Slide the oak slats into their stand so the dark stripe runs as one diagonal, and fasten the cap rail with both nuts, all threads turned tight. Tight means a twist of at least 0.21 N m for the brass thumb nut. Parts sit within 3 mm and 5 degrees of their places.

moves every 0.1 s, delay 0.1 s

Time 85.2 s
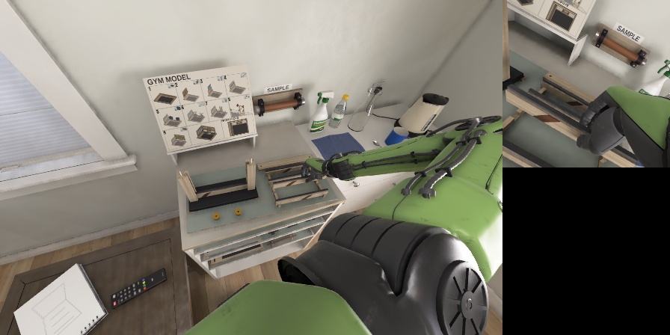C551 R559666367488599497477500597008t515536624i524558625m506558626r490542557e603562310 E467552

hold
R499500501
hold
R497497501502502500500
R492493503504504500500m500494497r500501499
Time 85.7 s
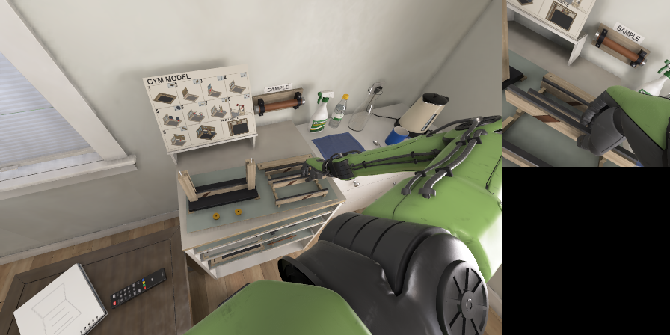C551 R559666367488599498478499597008t515536624i524558625m506558626r490542557e603562310 E467552

R488489505507507500500
R484486507510509500500t500511496
R481482507512511500500
R478479508513511500500
R475477508512511499500i499495499m499494498
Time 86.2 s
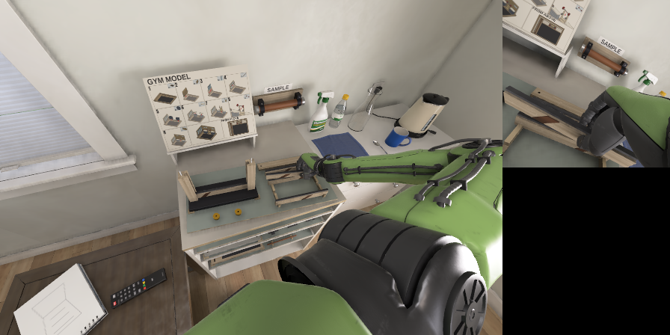C551 R551658372490598518494481598008t515535624i524558625m507558625r490543556e606574301 E467552

R471476508511511499500
R466474508508510498500
R463472507506509498500
R460470506503507498500
R459469504500505498500
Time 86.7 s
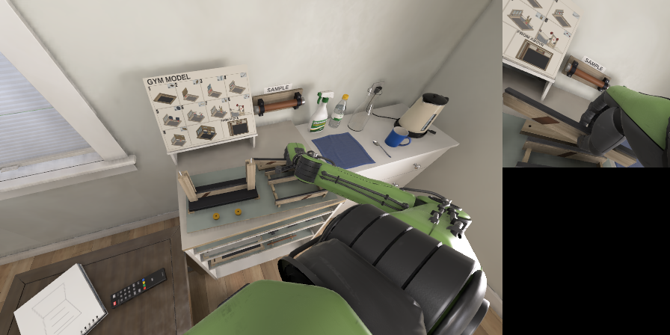C551 R534644376497595531510469595008t515536624i524558626m506558626r490543556e593607292 E467552

R459469501497502499500
R459469498496500499500
R458471496494497499500
R457472493493495500500
R456475491492493501500
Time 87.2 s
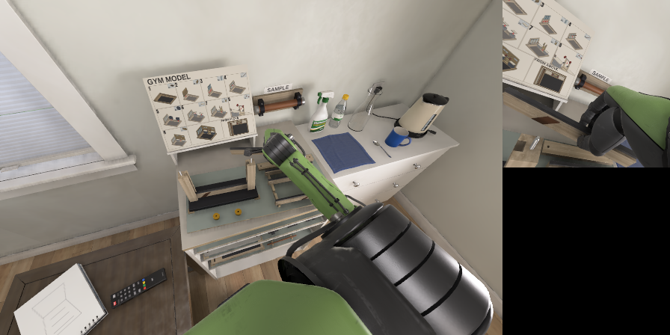C551 R512629374498597523508477597008t515536624i524558626m506558626r490543556e562625300 E467552

R456478489492491502500
R455483487492489502500
R454488484492488503500
R453494483492488504500
R453500482492487504500
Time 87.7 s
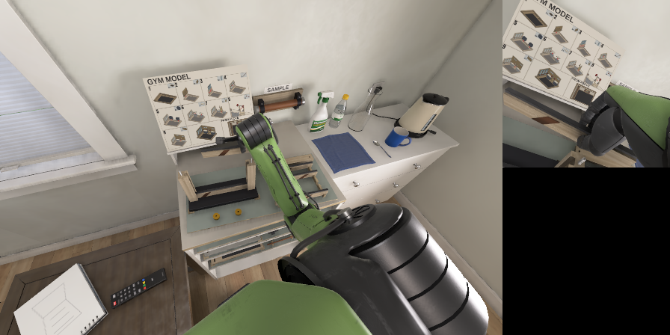C551 R488621366491599507489492599008t515536624i524558626m506558626r490543556e532629304 E467552

R461508485494488502500
R473516489496490500500
R486521493498493500500
R495521497499497500500
R499515499
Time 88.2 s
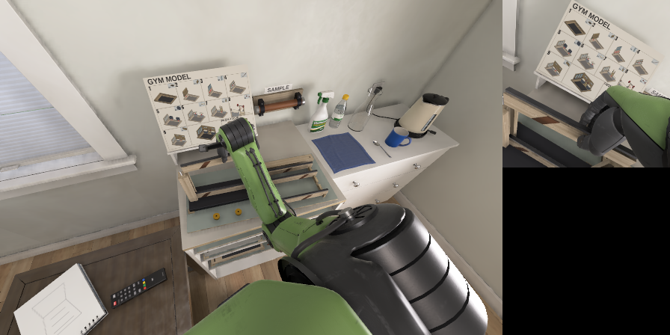C551 R476629361489599499474498597008t515536624i524558626m506558626r490543556e522631297 E467552

R500507500
hold
hold
hold
R500502499502502503500
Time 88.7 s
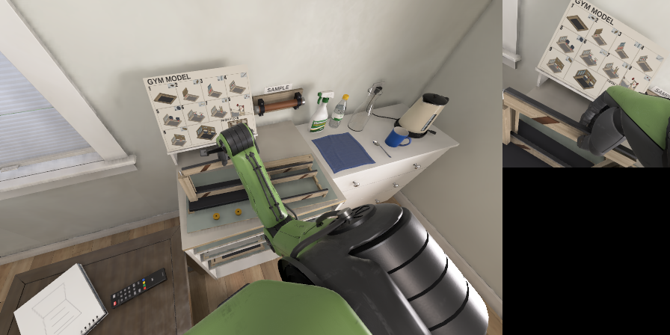C551 R476631361489599499474498597008t515536624i524558626m506558626r490543556e523632296 E467552

R501506498504503505500
R501507498503502504500
R500505499
R499505500
R499505500
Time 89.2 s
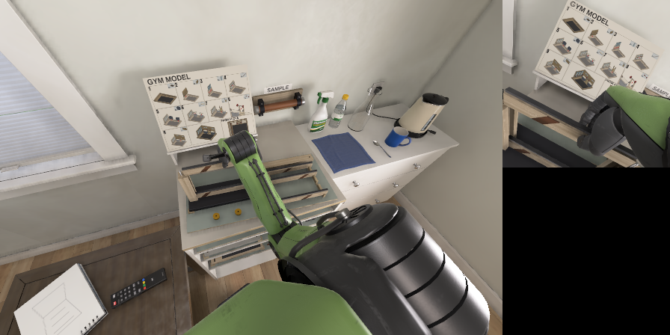C551 R476633361484599503477494597008t515536624i524558626m506558626r490543556e526634292 E467552

R500505500
R500504500t501510497i498494497
R500503499
hold
hold
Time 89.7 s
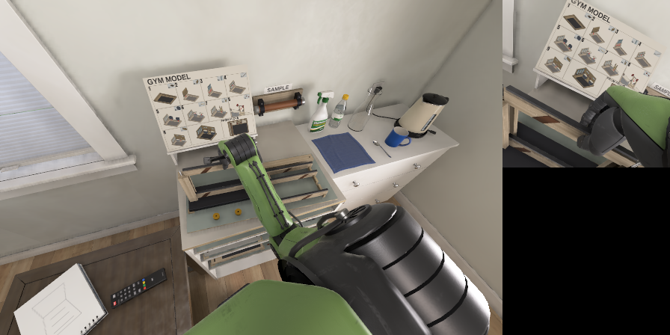C551 R476635361484599502477494597008t515535624i523558625m506558626r490543556e526634291 E467552

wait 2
R501500500t501513496m500493497
R502501501t502519493i499491497m500490495
R501505501t502520493i499490497
R500510500m499490495
R501516500500499500500t501520492
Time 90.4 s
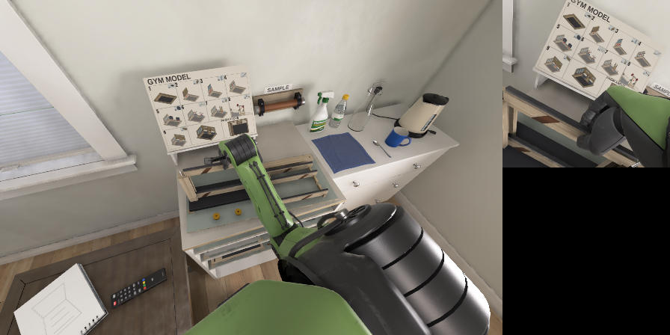C551 R476637361484599503477494597007t516536624i523558625m507557625r490543556e528635290 E467552

R501521500
R501526500
R501530500500500501500
R501530500
R501530500
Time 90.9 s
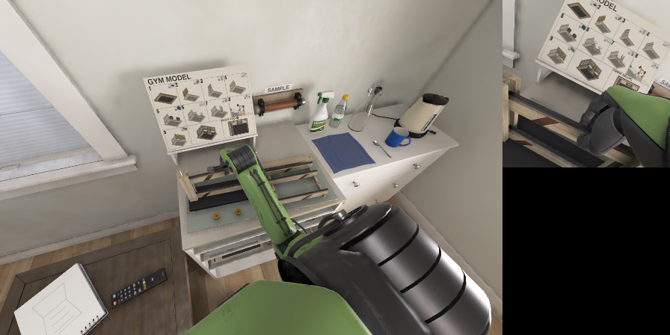C551 R476649361484599503476493597007t516536624i524558625m507557625r490543556e531637284 E467552

R501530500499500501500
R501530500
R501529500
R502526500
R502521500
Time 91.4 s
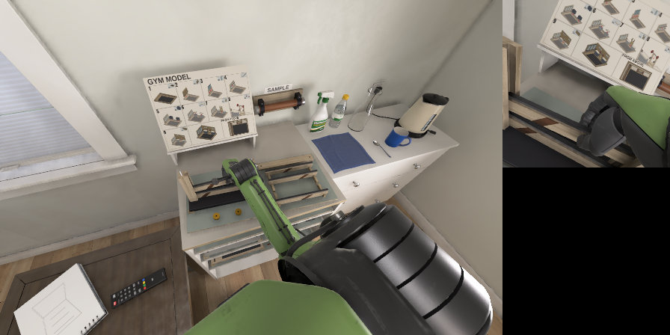C551 R476663361483598502476494597007t516536624i524558625m507557625r490543556e533638279 E467552

R501516500
R501509500500500501500
hold
hold
hold
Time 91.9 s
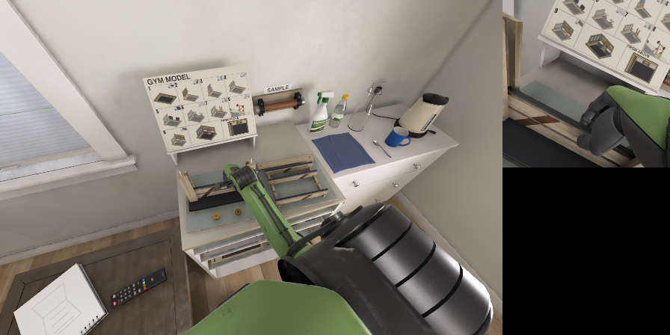C551 R476668361482598502476493597007t516536624i524558625m507558625r490543556e534638278 E467552

Rt500510497i499495498m499495498
Rt501500500i500500501m500499500
Rt500498500i500502500m500501500
Rt500497500i500503500m500503500
Rt500497499i500504499m500504499
Rt500494500i500506500m500508500r500499502
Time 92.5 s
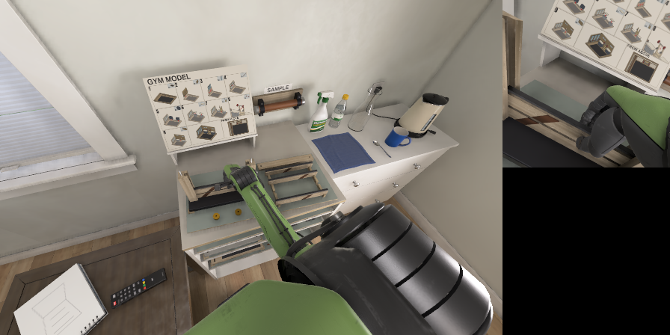C551 R476668361482598502476494597013t516533624i524561625m507561626r490543556e534638278 E467552

R500500500500500500500m500506500r500499505
Rr500499505
Rr500499505
Rr500499505
Rt499499500r500499504
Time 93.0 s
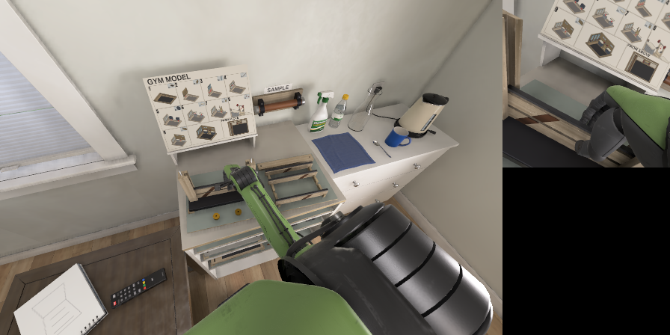C551 R477669361482598502476494597024t516528624i524566626m507567626r490541563e534638278 E467552

Rr500499503
Rr500499502
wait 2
R500489500
R499478499
R499467494501499499500
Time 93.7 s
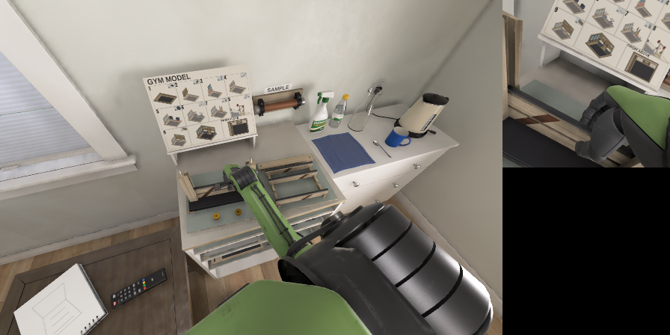C551 R476666361482598502477494597024t515527624i524566626m507567626r490540566e534638279 E467552

R500462487502497499500i500499500m500499500
R505459479504497500500t501504499i500497499m500497499r500500499
R512462474505498501500t500501501i500499500m500499500r500501500
R524468473506500501500r500500501
R535476476506503501500i500501500r500500501
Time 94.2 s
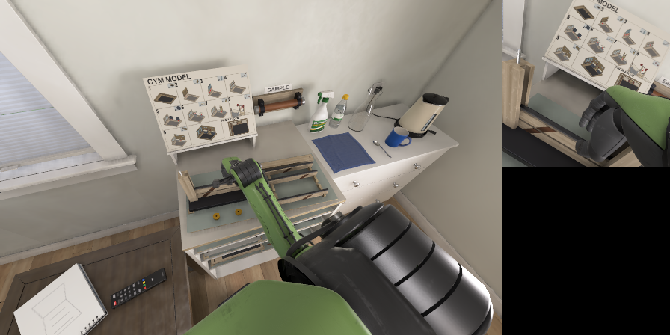C551 R480646352481598508473487595021t515529624i524564625m507565625r490541566e539639275 E467552

R544487484506506501500i500501500
R548495493507508501500
R547502501506507500500t500500499
R544505507505505500500
R540507512504504500500
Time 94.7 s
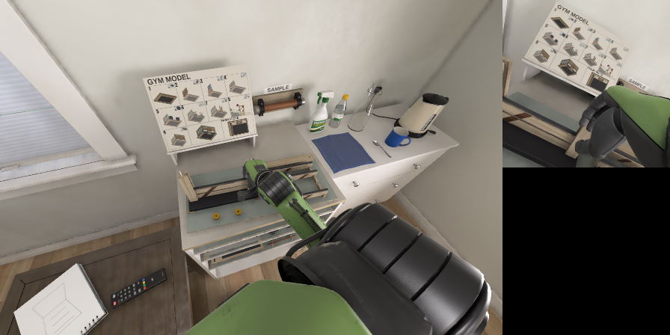C551 R503642348482596521484476596022t515528625i524565625m507565625r490540567e574628273 E467552

R537508515503502501500
R534509518
R533509520
R532508522499499500500
R531507524498498500500
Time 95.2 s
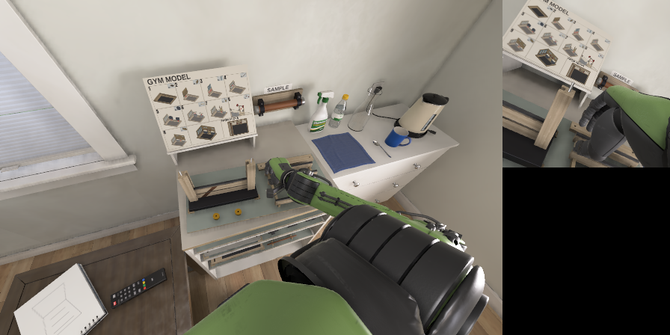C551 R522646356481595525486472595022t515528624i524565625m507565625r490540567e602598288 E467552

R530506526497498500500
R529505529495498500500
R529504532494497499500
R528502535493497498500
R527500538491498498500
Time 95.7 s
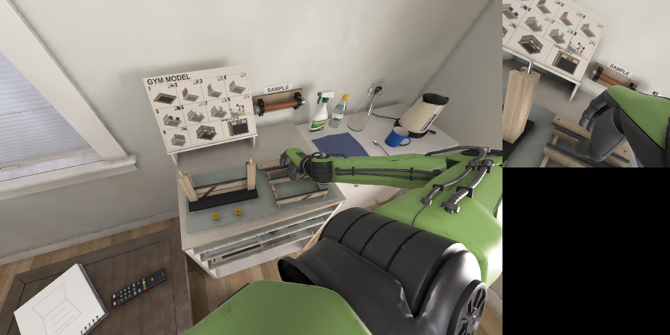C551 R537649371481597517481480596022t515528624i524565625m507565625r490540567e603564309 E467552

R527499541490498497500
R524498539491498496500
R521497535492499496500
R517496526493500497500
R512496518495500497500
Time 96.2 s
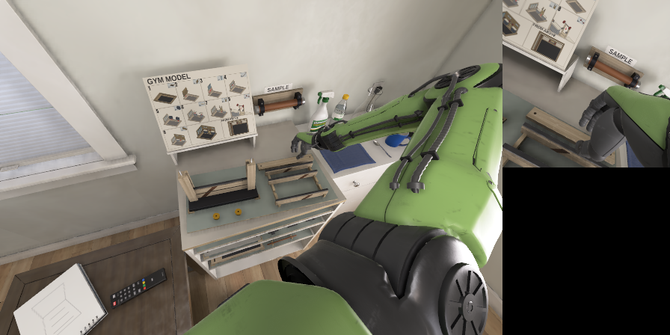C551 R551648390486599500477497597022t515528624i524565625m507565625r490540567e587545327 E467552

R506498509
hold
hold
hold
R500500500
R500502500
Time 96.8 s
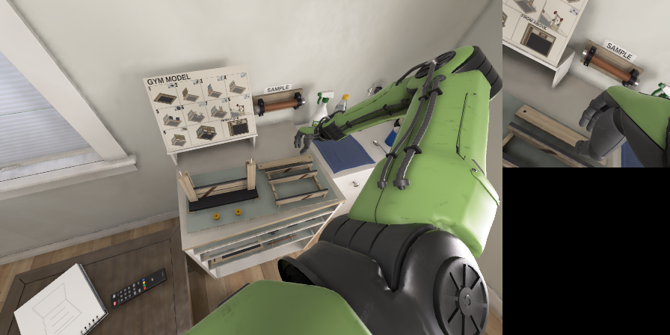C551 R553648393488599497477500597022t515528624i524565625m507565625r490540567e584544329 E467552

R500507500e501508499
R500514500e501515499
R500520500e499520500
R499526501e497521502
R499529501e495522504
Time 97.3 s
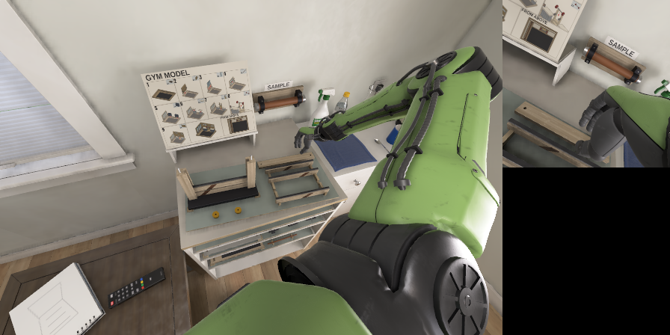C551 R553648393488599497477500597022t515528624i524565625m507565625r490540567e584545329 E467552

R499528501e497522503
R499525501e500523500
R500524501e501523499
R500524501e501523499
R500525501e500523500
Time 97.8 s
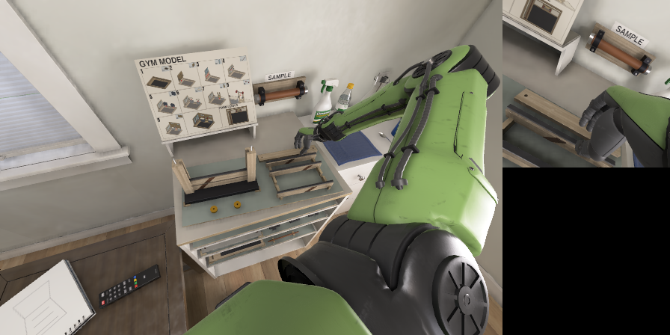C551 R553649393489599497478501598022t515528624i524565625m507565625r490540567e584545330 E467552

R499525501e499523500
R499524501e500523500
R499520501e503523498
R500514501e504518497
R500506500
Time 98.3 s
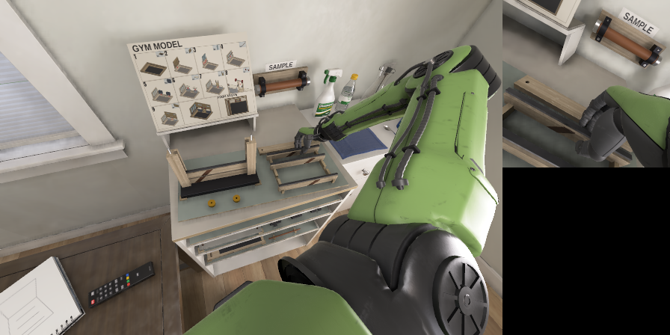C551 R553648393488599497477500597022t515528624i524565625m507565625r490540567e585545329 E467552

hold
hold
hold
hold
Rt500504500i500495500m500495500
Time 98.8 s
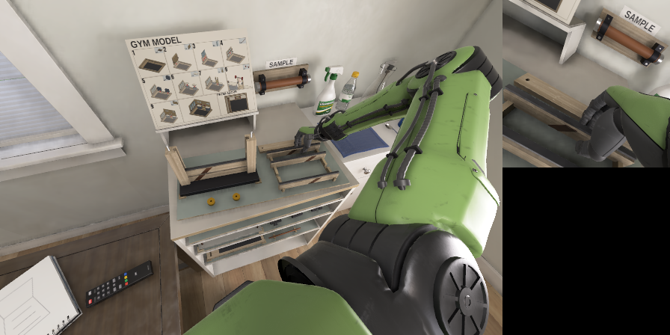C551 R553648393488599497477500597022t515528624i524565625m507565625r490540567e585544329 E467552

hold
Rt500504500i500495500m500494500
Rt500503500i500495500m500494500
Rt500503500i500495500m500494500
Rt500503501i500494500m500499500
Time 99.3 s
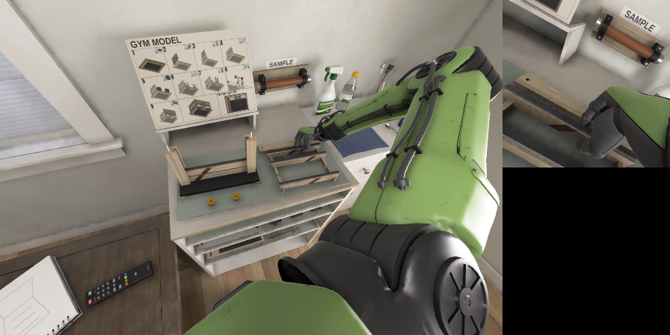C551 R553648393488599497477500597011t515533624i524559626m507559626r490540567e585544329 E467552

Rt500504500i500499499
Rt500503499i499497499m499496498r500500499
Rt501508497i498495498m499493497r500500497
Rt501512495i498492497m499490496
Rr500500497
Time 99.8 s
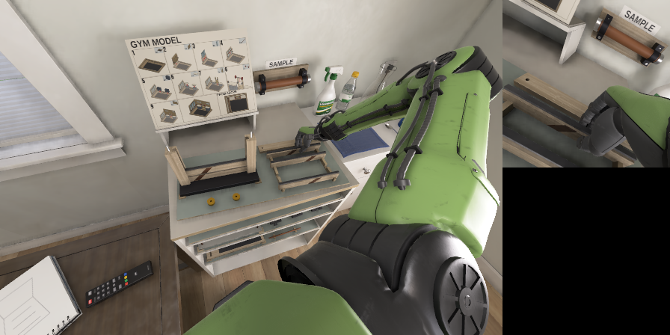C551 R553648393488599497477500597008t515534624i524558626m506558626r490540565e585544329 E467552

Rt501513496i499492497r500500497
Rr500500497
Rr500500497
Rr500500497
R500499499
